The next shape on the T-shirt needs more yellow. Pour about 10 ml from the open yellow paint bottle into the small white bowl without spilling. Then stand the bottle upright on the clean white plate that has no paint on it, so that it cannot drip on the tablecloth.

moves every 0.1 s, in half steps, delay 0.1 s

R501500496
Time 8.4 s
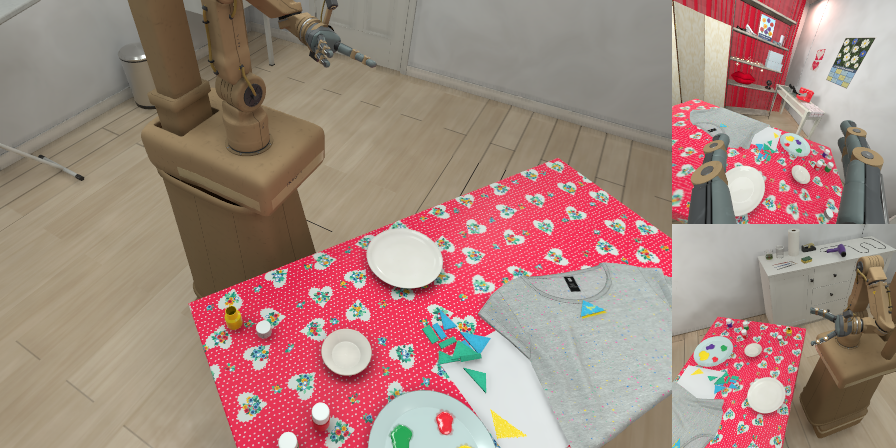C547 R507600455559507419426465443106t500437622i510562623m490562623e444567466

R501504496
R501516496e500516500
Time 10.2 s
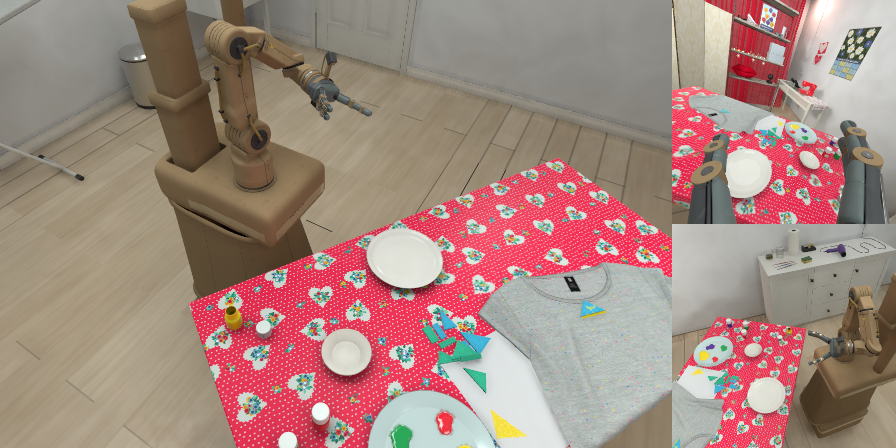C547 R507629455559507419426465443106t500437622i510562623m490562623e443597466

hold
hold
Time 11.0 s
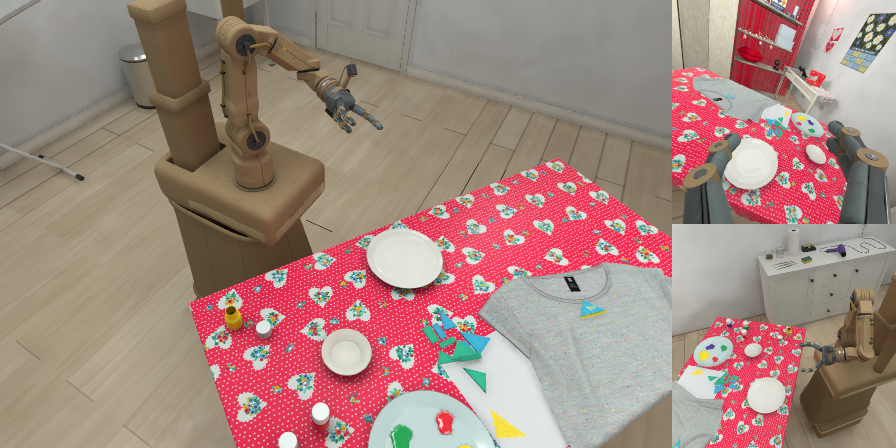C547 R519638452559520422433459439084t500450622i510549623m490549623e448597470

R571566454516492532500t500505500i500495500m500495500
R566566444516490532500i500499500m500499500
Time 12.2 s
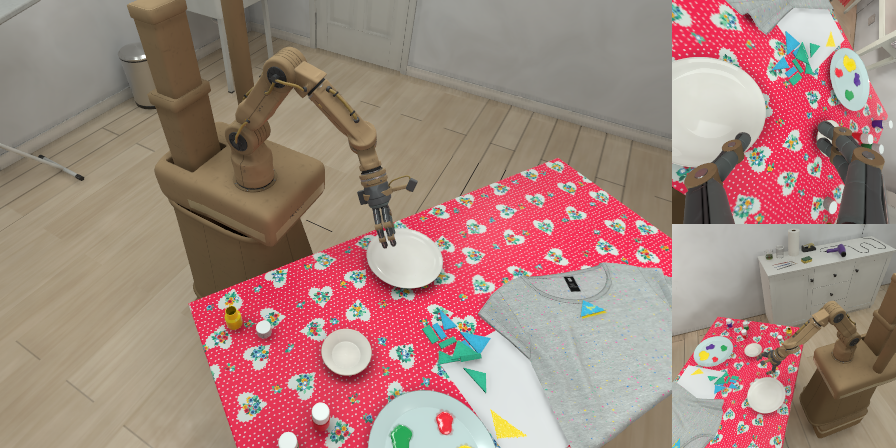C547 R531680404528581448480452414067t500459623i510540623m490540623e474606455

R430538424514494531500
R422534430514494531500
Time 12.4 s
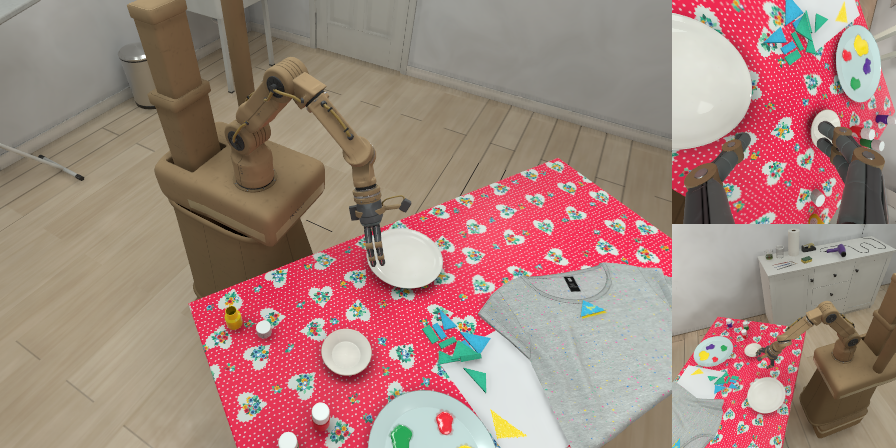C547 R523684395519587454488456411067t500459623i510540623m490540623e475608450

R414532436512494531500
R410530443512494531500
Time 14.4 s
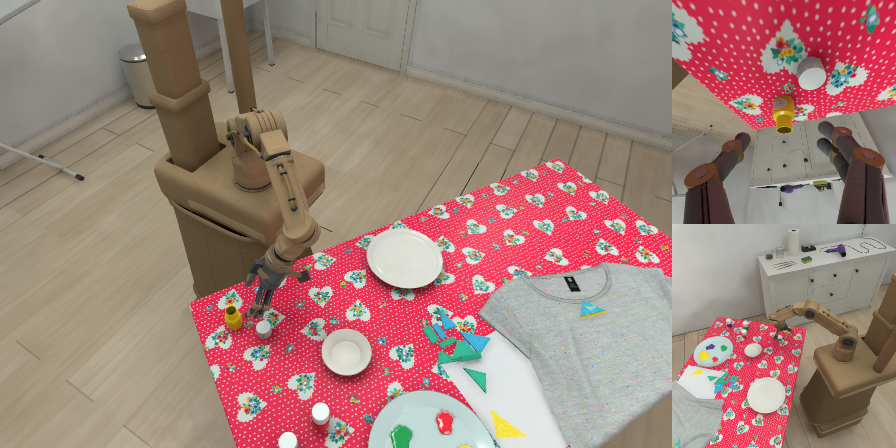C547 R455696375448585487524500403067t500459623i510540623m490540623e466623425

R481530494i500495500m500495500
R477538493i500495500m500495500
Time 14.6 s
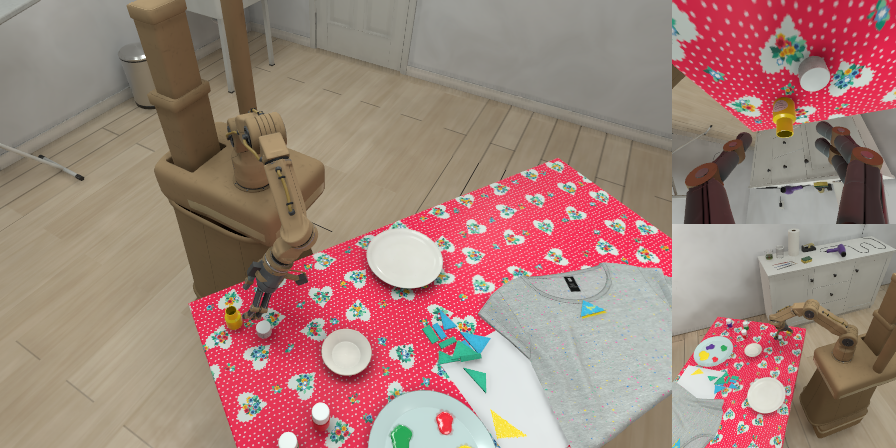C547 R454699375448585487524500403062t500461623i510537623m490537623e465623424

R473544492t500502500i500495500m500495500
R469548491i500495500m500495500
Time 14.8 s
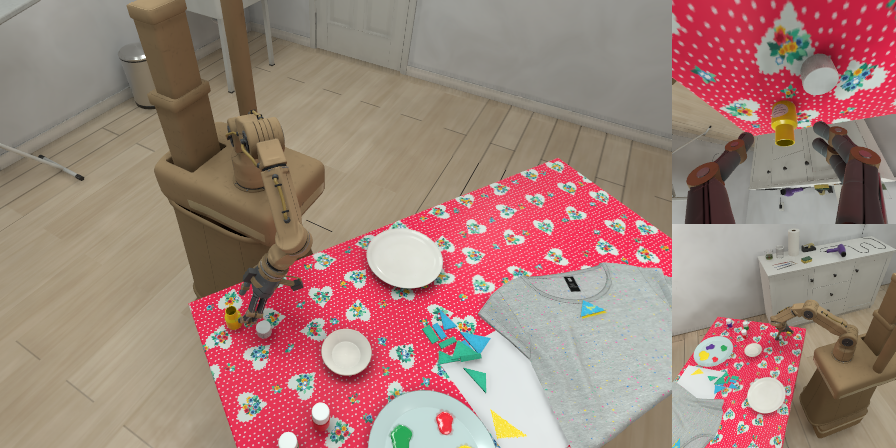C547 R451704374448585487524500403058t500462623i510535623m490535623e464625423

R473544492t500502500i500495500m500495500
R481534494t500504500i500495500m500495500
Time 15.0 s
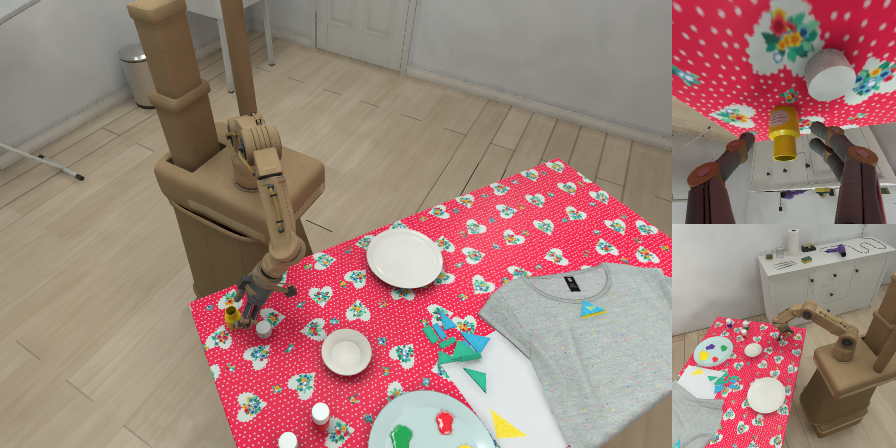C547 R447709373448585488524500403054t500463623i510532623m490532623e463628420

R487524496t500504500i500495500m500495500
R490514497t500505500i500495500m500495500
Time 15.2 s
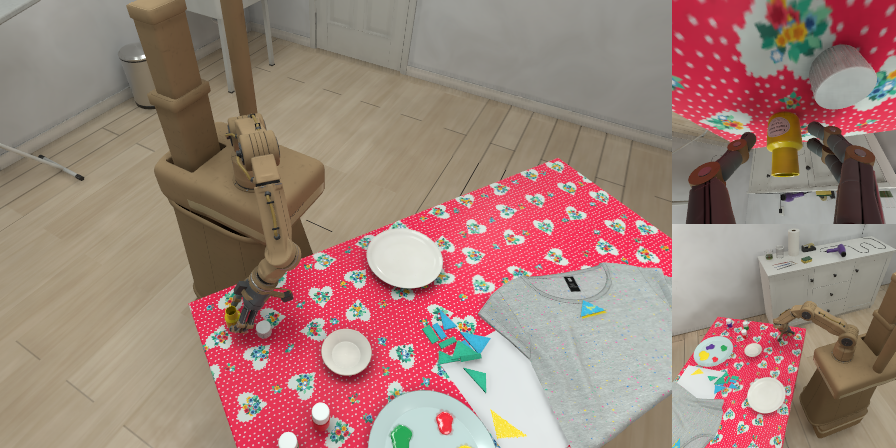C547 R445713373448585488524500403050t500465623i510529623m490529623e462630419

Rt500505500i500495500m500495500
R498502499t500505500i500495500m500495500
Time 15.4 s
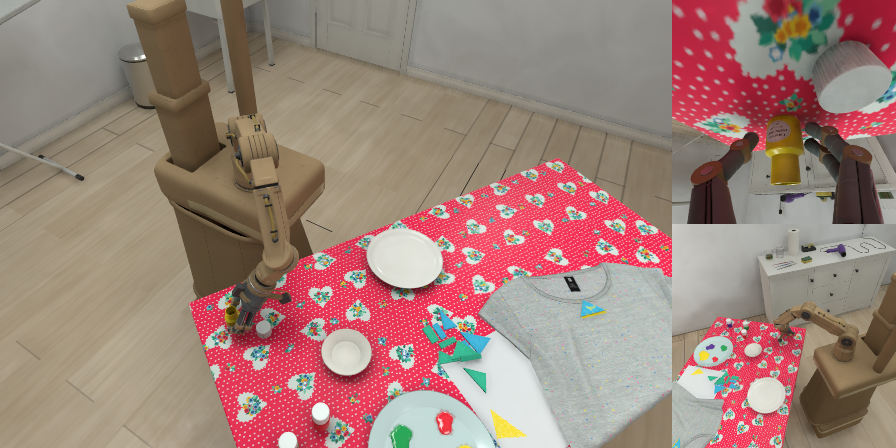C547 R444714373448585487524500403044t500468623i510527623m490527623e462631418

Rt500505500i500495500m500495500
Rt500506500i500495500m500495500
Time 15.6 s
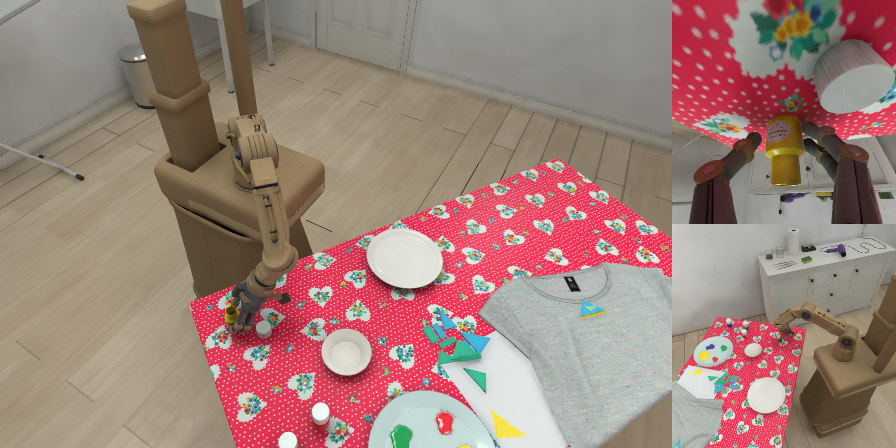C547 R444714373448585487524500403039t500471623i510524623m490524623e462631418

Rt500506500i500495500m500495500
Rt500506500i500495500m500495500
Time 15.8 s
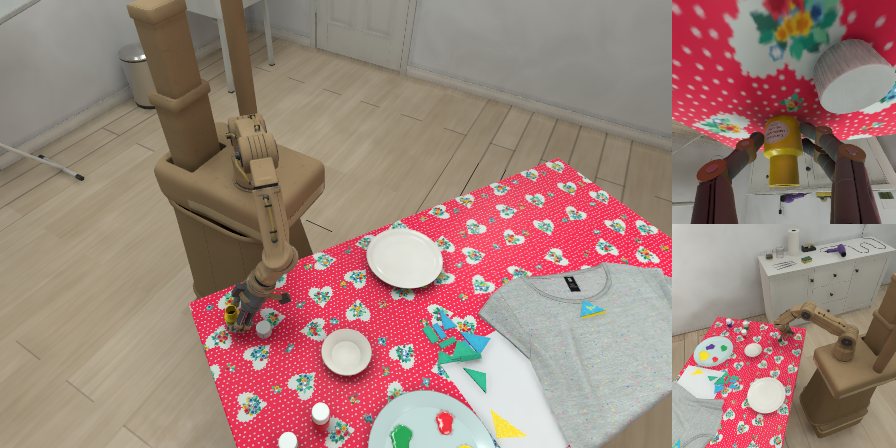C547 R444714373448585487524500403033t500474623i510521623m490521623e462631418

Rt500501500i500499500m500495500
Rt500503499i500498499m500499499
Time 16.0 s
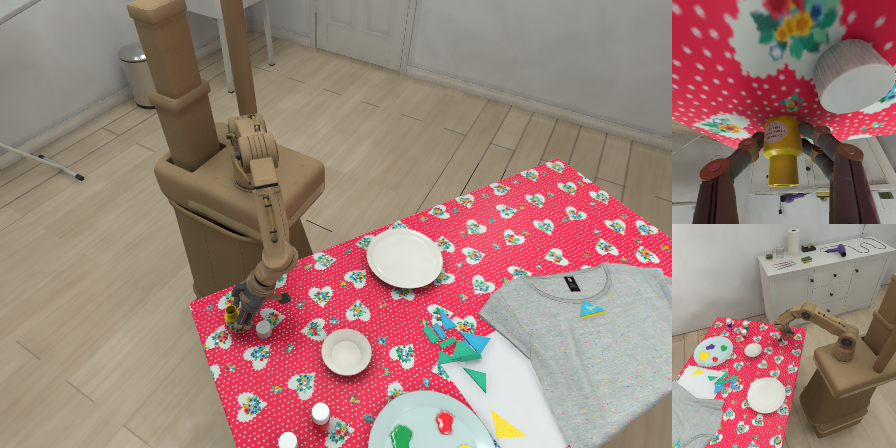C547 R444714373448585487524500403030t500476623i510520624m490519623e462631418

R502498499t500507498i500495499m500496499
R502488499501498498500t500512497i500492498m500494498
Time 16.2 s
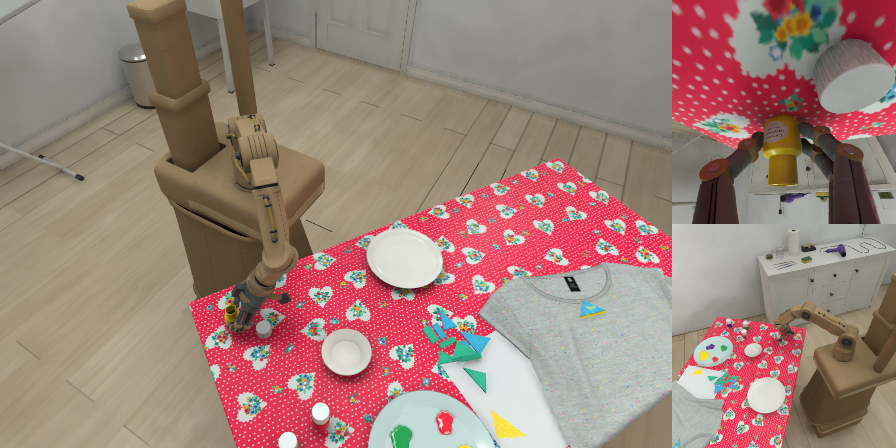C547 R444714373448585487524500403030t500475623i510520623m490519623e462631418

R507476498499498496500t500514496i500490497m500491497
R520464495497496489500
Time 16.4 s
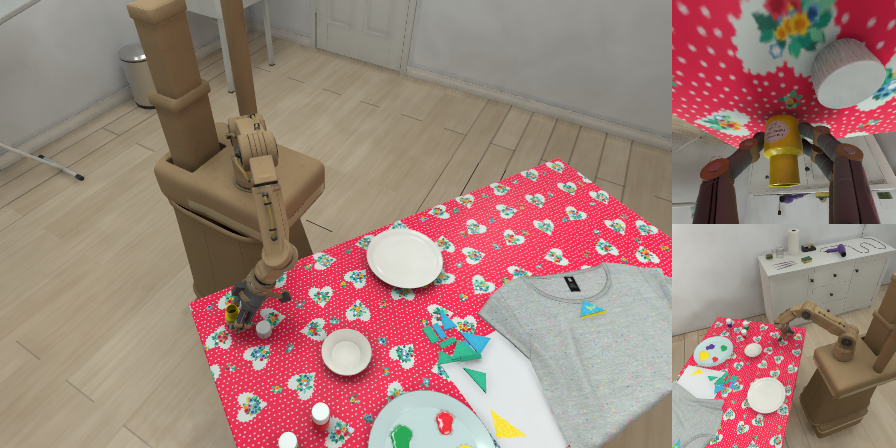C547 R445712372449585487525500403028t500477622i510520623m490519623e461630419

R536456492495494480500i500489497m500490497
R554458486493490473500m500491497
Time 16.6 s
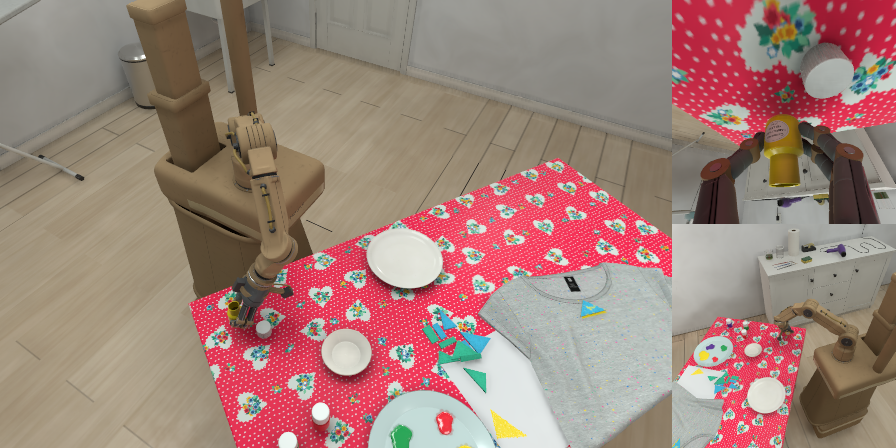C547 R448708372454588484526497404027t500477622i510520623m490518623e461627420

R570464482494490471500
R578472481493490473500
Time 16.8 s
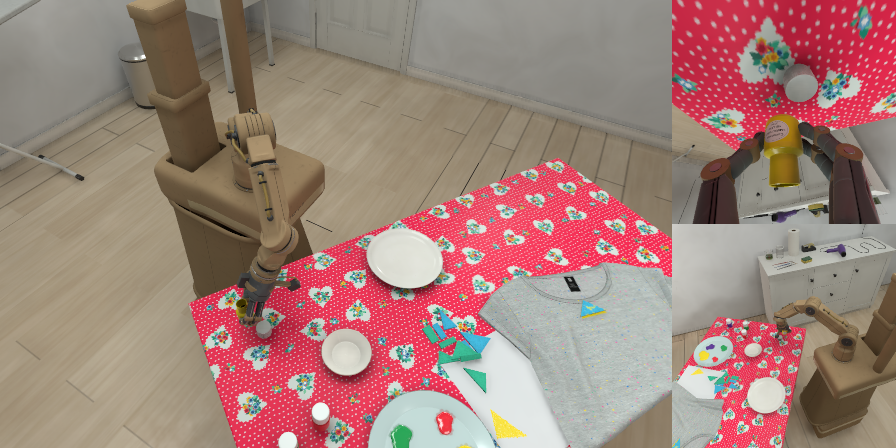C547 R454703370465591480529491405027t500477622i510520623m490518623e461623423

R583480480493490473500
R585486479495490474500
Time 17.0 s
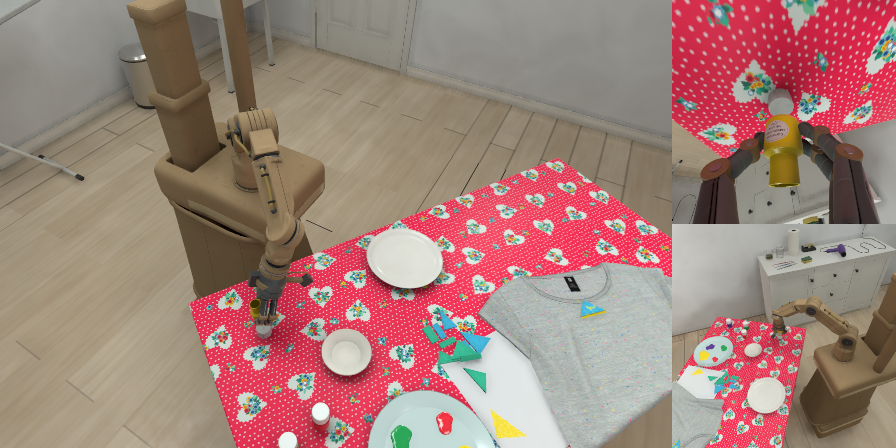C547 R463700368475594477532485406027t500477622i510520623m490518623e462621424

R587492479495490474500
R587496479495492474500
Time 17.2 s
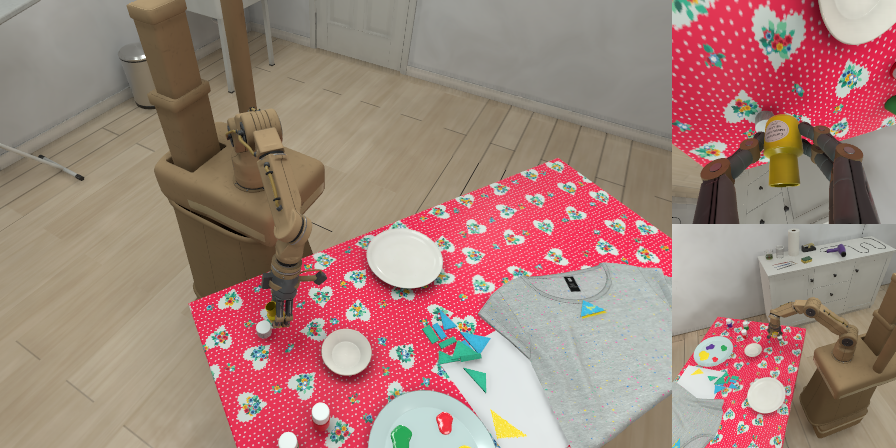C547 R473699365485595474533480408027t500477622i510520623m490518623e463622425

R585498479493492475500
R588502477493490475500
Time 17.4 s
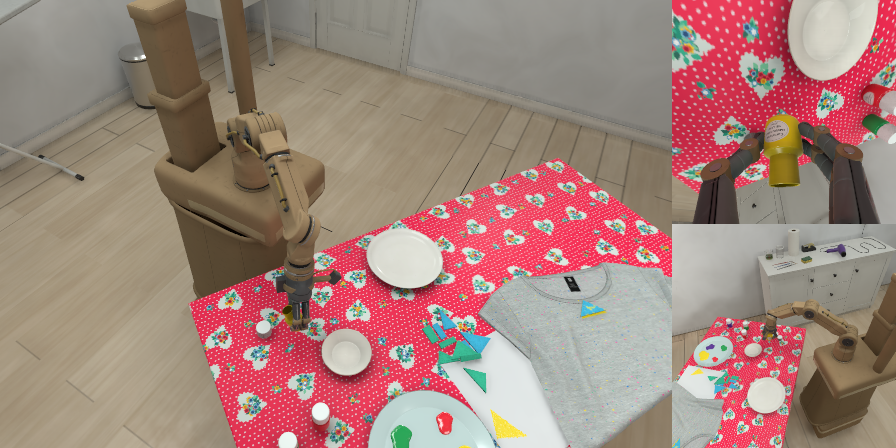C547 R483699363494596472534475409027t500477622i510520623m490518623e465624424

R587506479495490474500
R581508479495490474500
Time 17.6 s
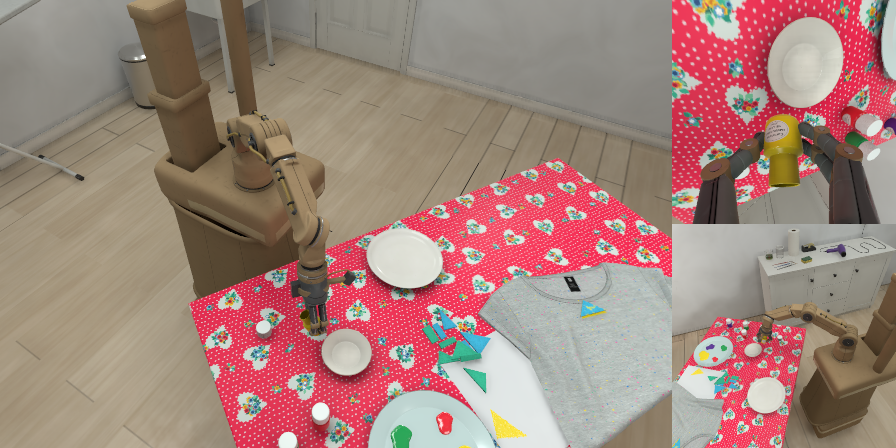C547 R493699360504595469534470411027t500477622i510520623m490518623e468626423

R574510480493492475500
R563510483494492477500
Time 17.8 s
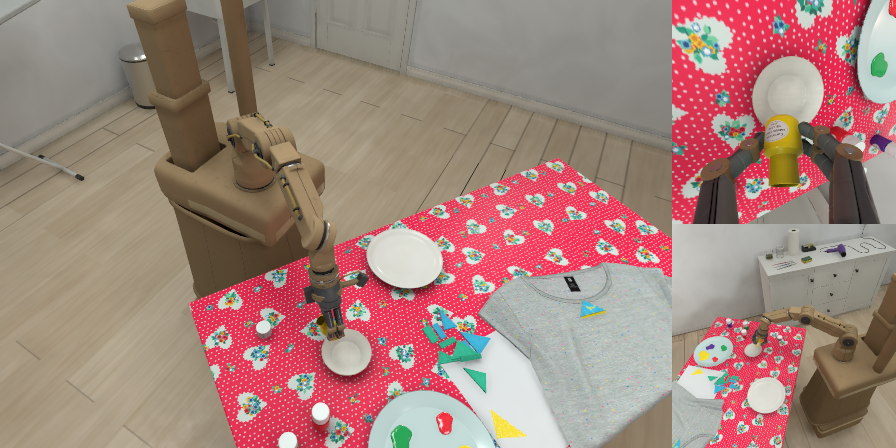C547 R502700358514594467534465413027t500477622i510520623m490518623e470630422

R549510487495492480500
R536508490496496484500
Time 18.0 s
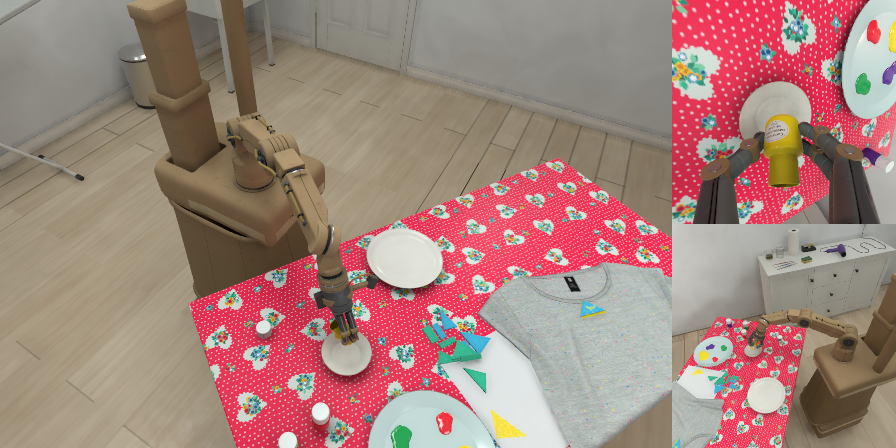C547 R508700356522591466534460415027t500477622i510520623m490518623e471634421

R523506492497498489500
R511504497
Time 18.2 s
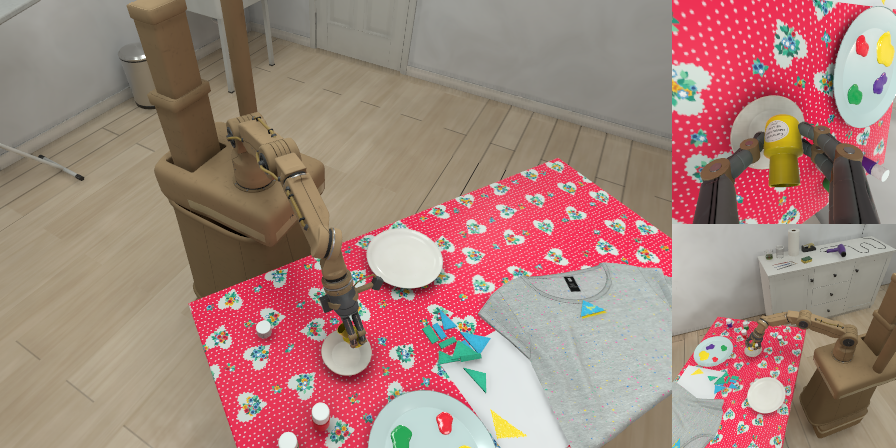C547 R512701355527590465533458416027t500477622i510520623m490518623e472636421

hold
hold
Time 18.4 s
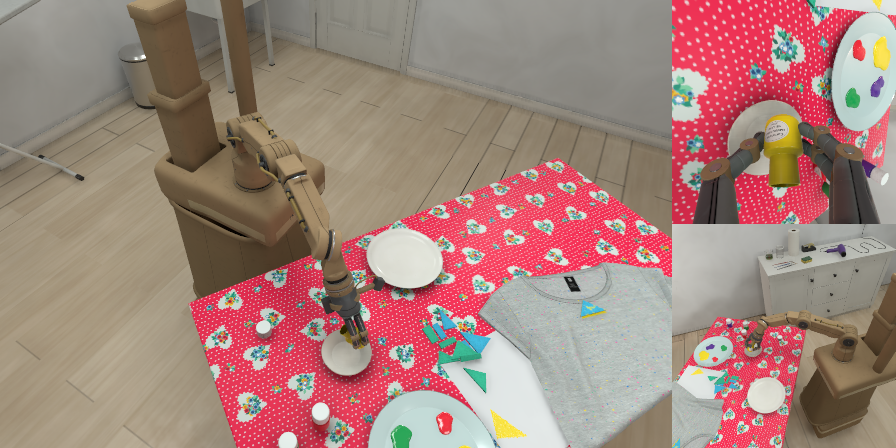C547 R513702355528589465532457416027t500477622i510520623m490518623e472637420

hold
hold
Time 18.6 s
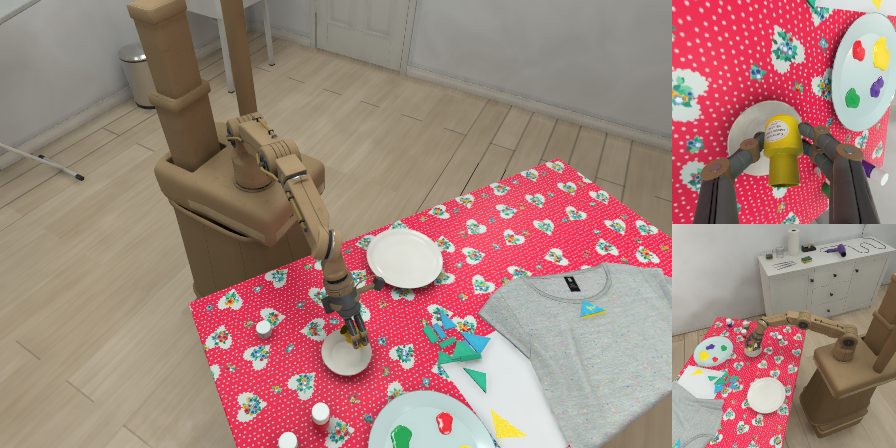C547 R513702355528589465532457416027t500477622i510520623m490518623e472637420

hold
hold
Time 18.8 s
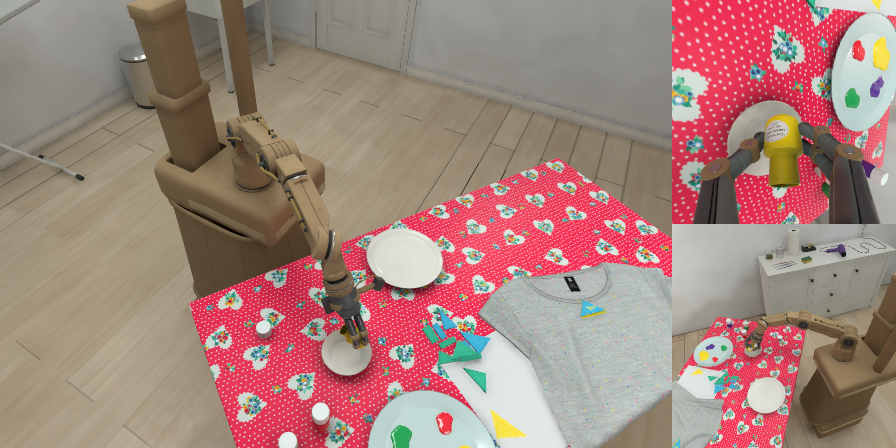C547 R513702355528589465532457416027t500477622i510520623m490518623e472637420

hold
hold
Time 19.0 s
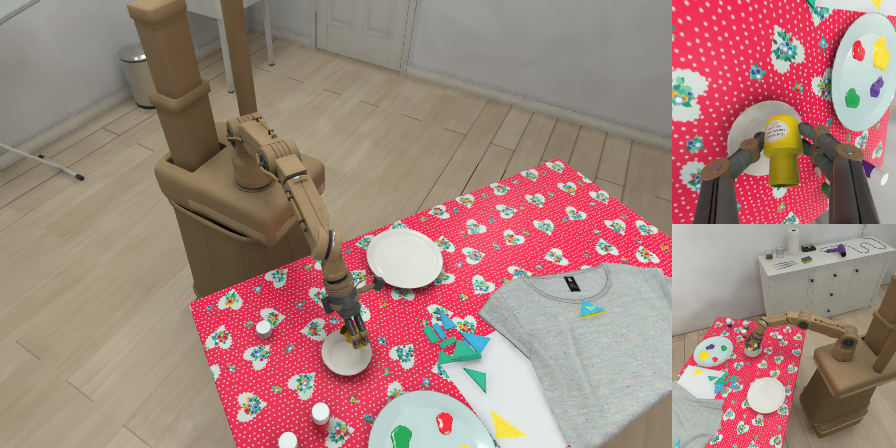C547 R513702355528589465532457416027t500477622i510520623m490518623e472637420

hold
hold
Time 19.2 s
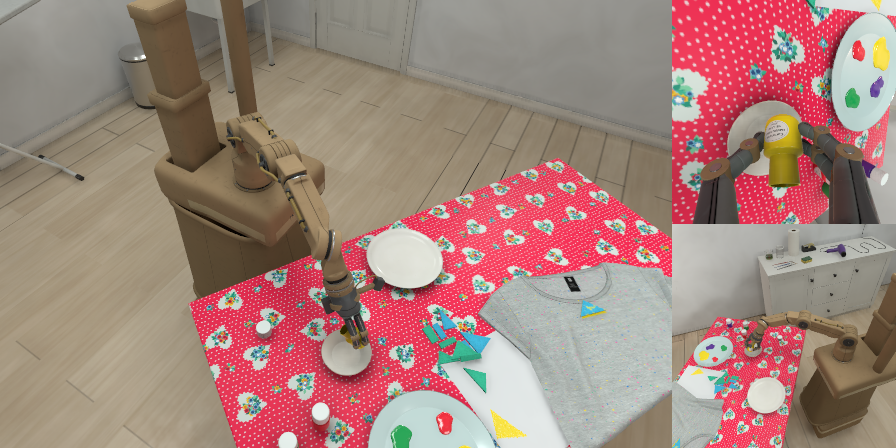C547 R513702355528589465532457416027t500477622i510520623m490518623e472637420

hold
hold
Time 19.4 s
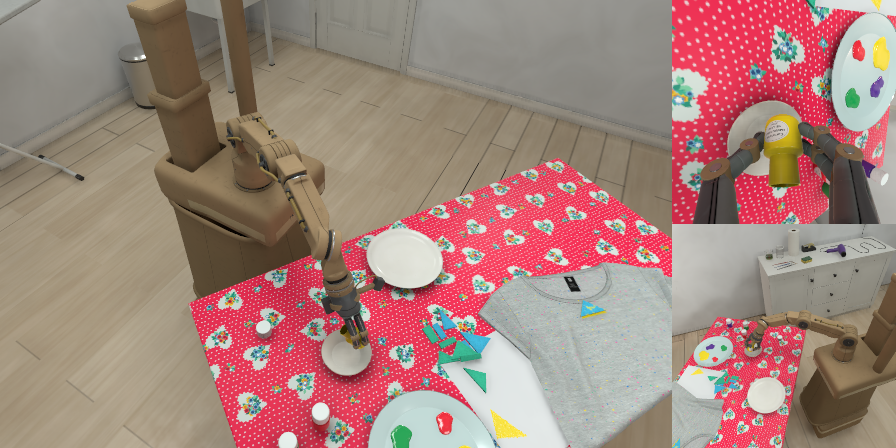C547 R513702355528589465532457416027t500477622i510520623m490518623e472637420

hold
hold
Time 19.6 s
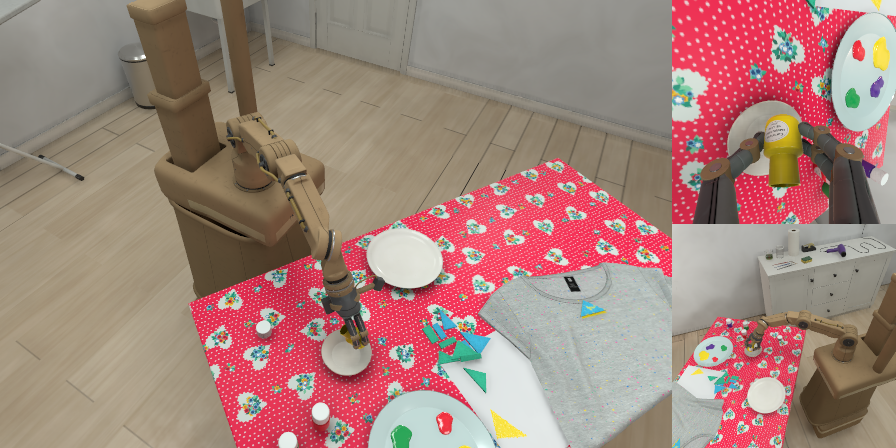C547 R513702355528589465532457416027t500477622i510520623m490518623e472637420

hold
hold
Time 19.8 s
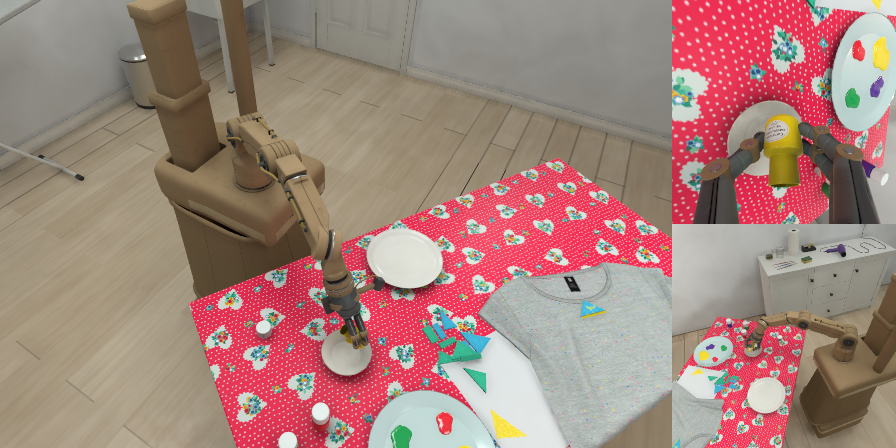C547 R513702355528589465532457416027t500477622i510520623m490518623e472637420

hold
R501500498500498494500
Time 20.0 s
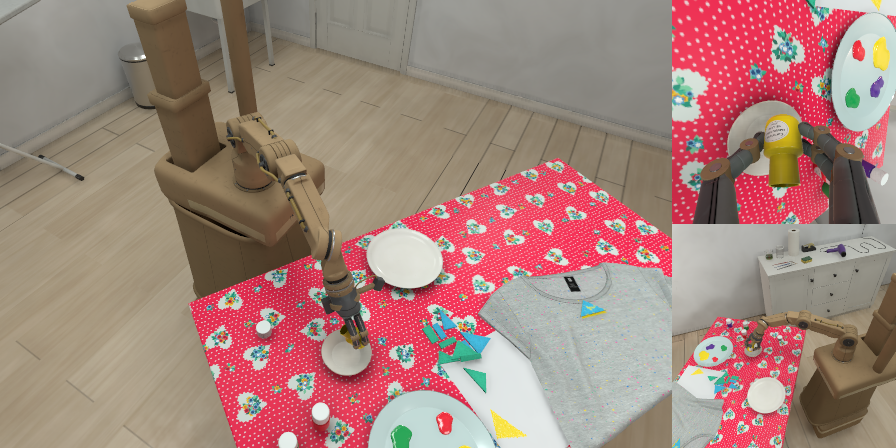C547 R513702355528589465532457416027t500477622i510520623m490518623e472637420

R502502499498496487500
R504502495495496480500
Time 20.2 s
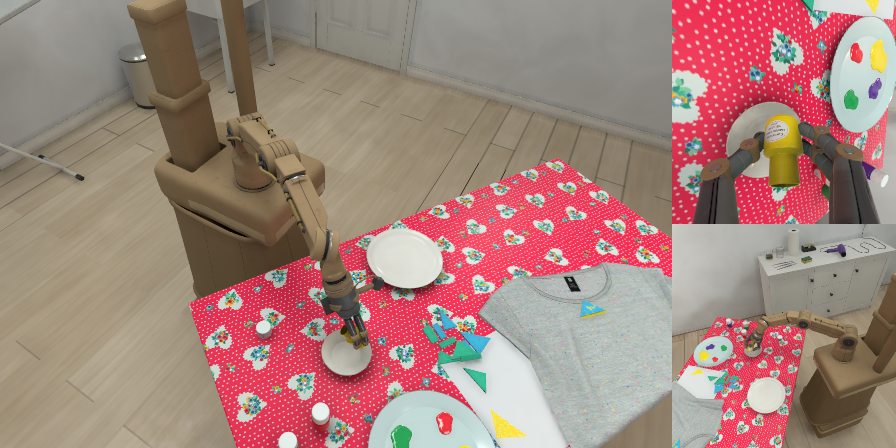C547 R513702355532588465532455417027t500477622i510520623m490518623e472637420

R507502491495496474500
R507502490496494470500
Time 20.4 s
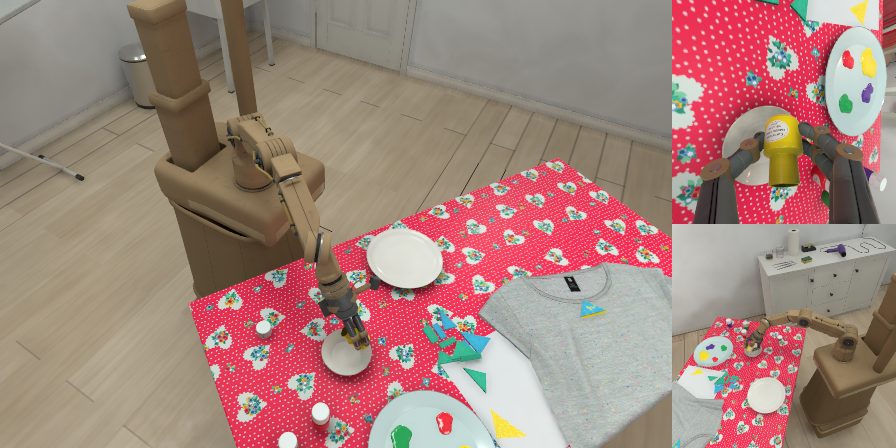C547 R514702355540584463529451418027t500477622i510520623m490518623e470635420

R507504490495494467500
R504504493495494465500
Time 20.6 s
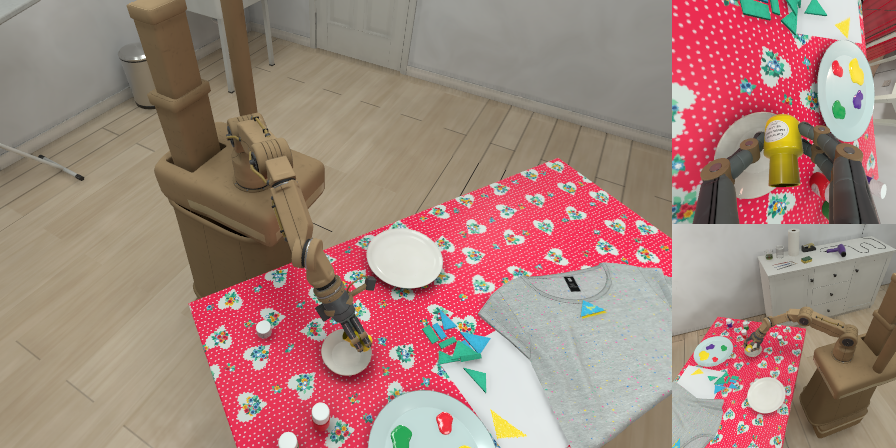C547 R515702353550578463525446420027t500477622i510520623m490518623e468635419

R502504494495494465500
R501504498495492465500
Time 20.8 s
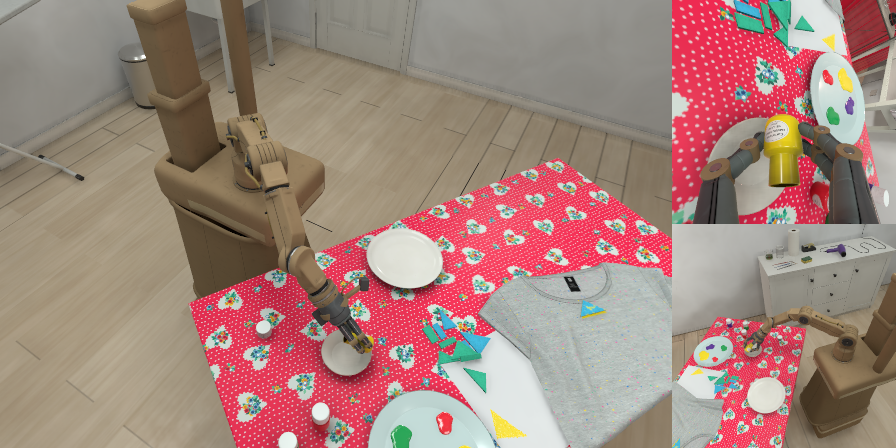C547 R515702353561570463519442421027t500477622i510520623m490518623e465636418

R498502499495492465500
R496502499495492465500
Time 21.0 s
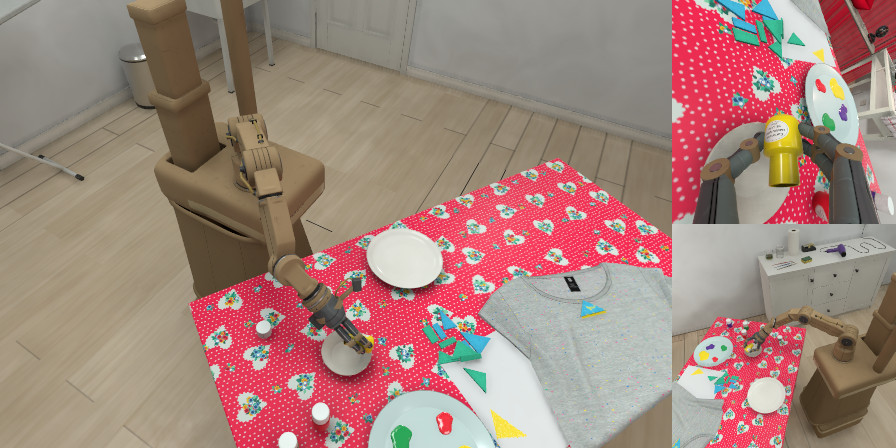C547 R516703353570561464513438423027t500477622i510520623m490518623e463638416

R496504501497492466500
R496504501498492464500
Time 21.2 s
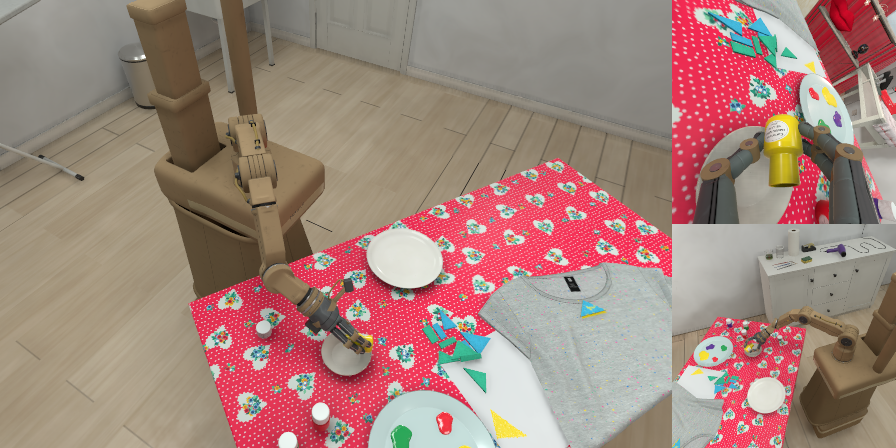C547 R515703353579550465507435424027t500477622i510520623m490518623e461641415

R496504501497492466500
R494502500498494470500
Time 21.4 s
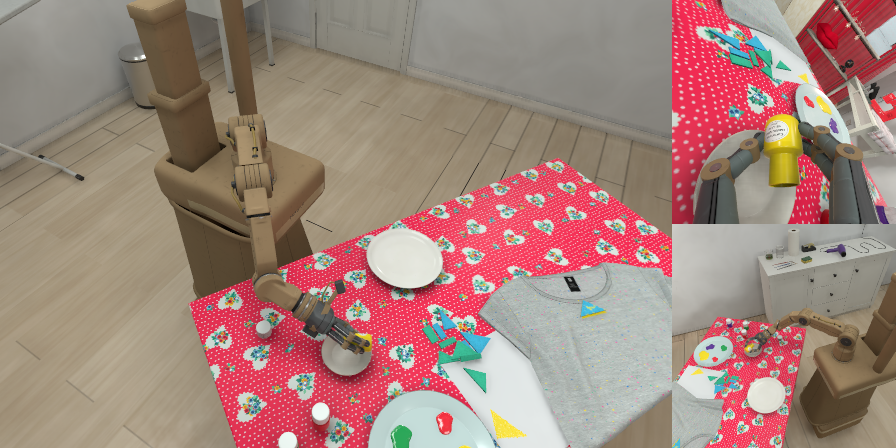C547 R515703353586539467501434425027t500477622i510520623m490518623e458646413

R496504501499494475500
R498504501499494481500
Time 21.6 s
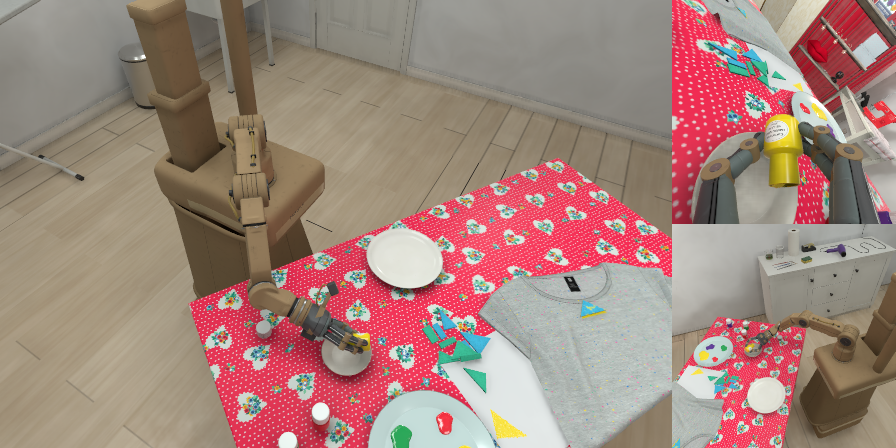C547 R514703353590529468495434425027t500477622i510520623m490518623e456652412

R498502501499496487500
hold
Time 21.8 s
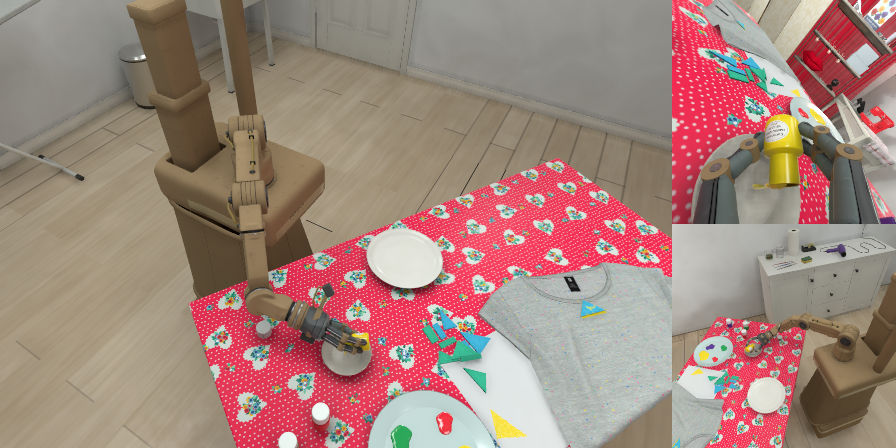C547 R514703353593523470492434425027t500477622i510520623m490518623e455657412

R500500500501500498500
hold
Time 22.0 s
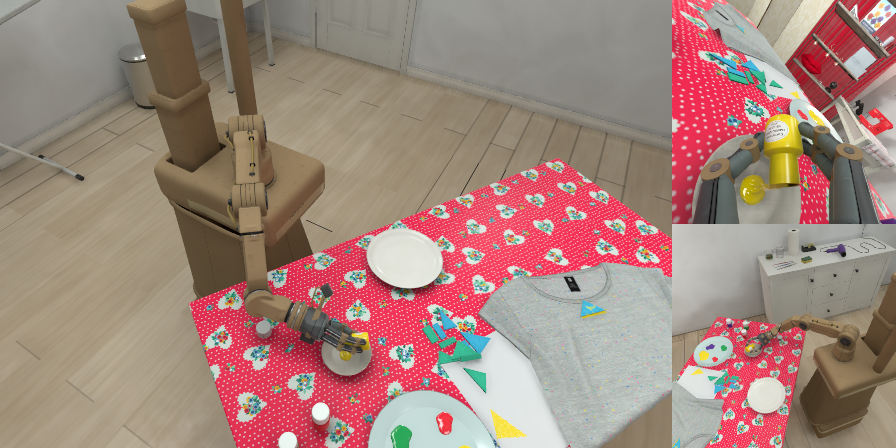C547 R514703353593522471492434425027t500477622i510520623m490518623e455658412

hold
hold
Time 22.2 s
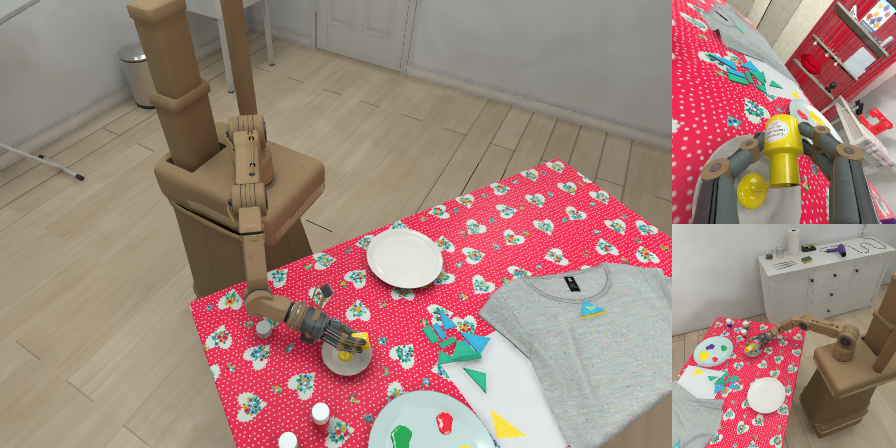C547 R514703353593521470491434425027t500477622i510520623m490518623e455659412

hold
hold
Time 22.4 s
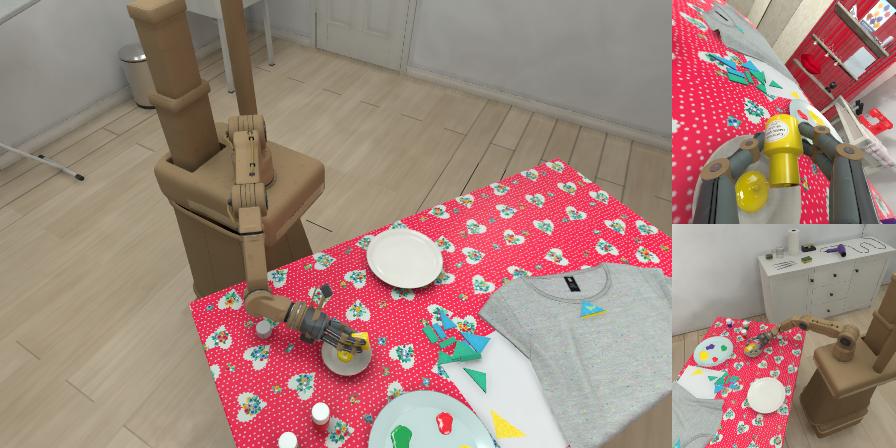C547 R514703353593521470491434425027t500477622i510520623m490518623e455659412

hold
hold
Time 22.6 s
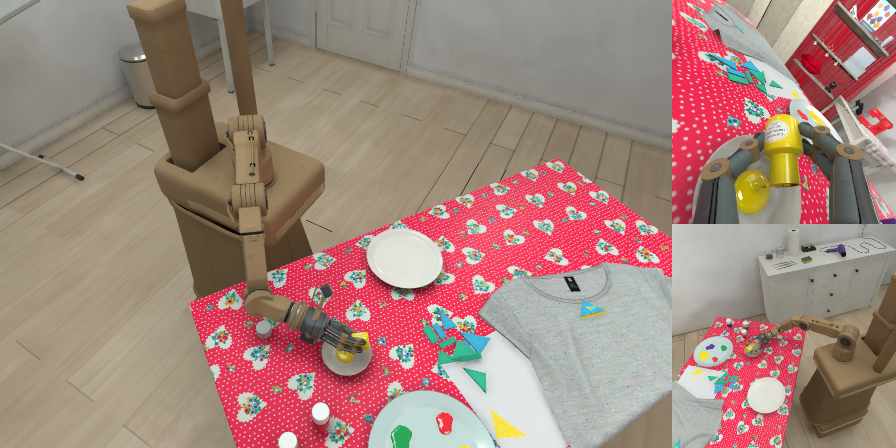C547 R514703353593521470491434425027t500477622i510520623m490518623e455659412

hold
hold
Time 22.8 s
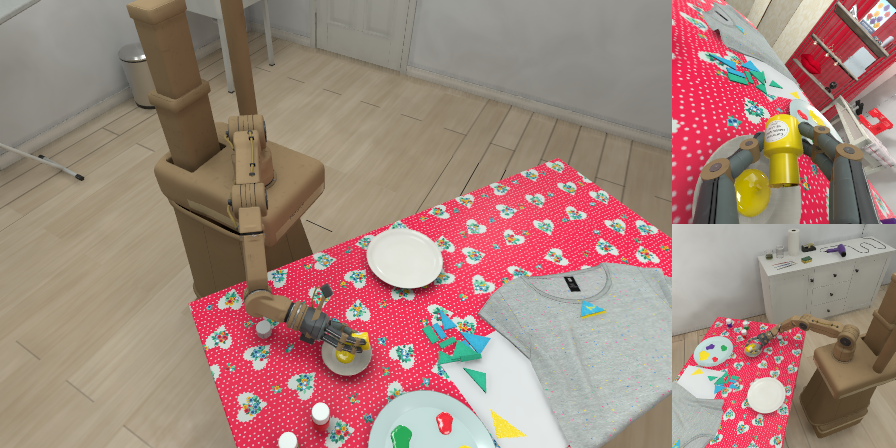C547 R514703353593521470491434425027t500477622i510520623m490518623e455659412

hold
hold
